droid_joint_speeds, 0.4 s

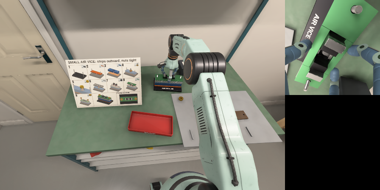R joints 3 60 47 0 69 6, 676 -37 86, -1 0 -100, 99 -16 -1, 63, tips 0 -48 147, 28 21 145, -28 21 145. Torso joints 315. Base. Head -5 52. Camera 43 203 700, 61 -5 -79, -9 -100 0

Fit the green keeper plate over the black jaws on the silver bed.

[0.00, 0.00, 0.00, 0.00, 0.00, 0.00, 0.29, 0.000, -0.031, 0.000, 0.049, 0.020, 0.003, -0.054, 0.019, 0.003, 0.000, 0.000, 0.000, 0.000, 0.00, 0.00]
